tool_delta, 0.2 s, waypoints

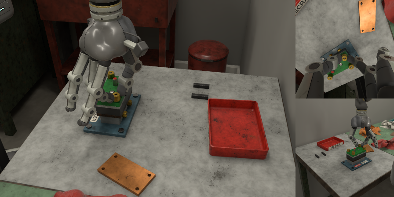R -82 407 566, 0 100 0, -75 0 -67, 11, tips 0 -19 175, 30 102 174, 0 16 177, -30 95 176. Base. Camera 512, -2 60 80, 100 3 0

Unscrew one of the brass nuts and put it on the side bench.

R500500499500500444489t500510496i500506496m500485494r500499500 B500500500
